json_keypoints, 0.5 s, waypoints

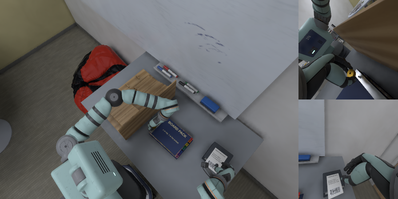R 548 -301 1035, 32 39 -87, 77 -64 0, 13, tips 12 26 104, 18 52 105, 3 52 105. L 503 73 856, -5 1 -100, 98 -17 -5, 18, tips 12 -25 104, 20 -56 105, 5 -55 105. Base. Camera 307 -203 1872, 26 37 -89, 72 -69 -8
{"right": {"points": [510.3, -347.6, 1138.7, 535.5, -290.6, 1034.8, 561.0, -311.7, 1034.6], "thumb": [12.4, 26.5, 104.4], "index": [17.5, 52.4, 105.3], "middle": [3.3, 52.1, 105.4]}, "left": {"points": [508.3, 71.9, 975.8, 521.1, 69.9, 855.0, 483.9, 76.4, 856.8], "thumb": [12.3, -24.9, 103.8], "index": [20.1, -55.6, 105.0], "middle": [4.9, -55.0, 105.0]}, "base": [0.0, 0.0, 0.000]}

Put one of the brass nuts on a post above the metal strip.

{"right": {"points": [510.4, -347.5, 1138.7, 535.7, -290.7, 1034.8, 561.0, -311.7, 1034.7], "thumb": [12.5, 26.8, 104.0], "index": [17.5, 52.6, 105.3], "middle": [3.3, 52.3, 105.1]}, "left": {"points": [509.1, 73.7, 972.4, 514.7, 73.0, 852.0, 492.0, 77.0, 853.1], "thumb": [12.8, -36.7, 100.1], "index": [19.0, -48.8, 103.2], "middle": [4.6, -49.4, 103.2]}, "base": [0.1, 0.1, 0.000]}
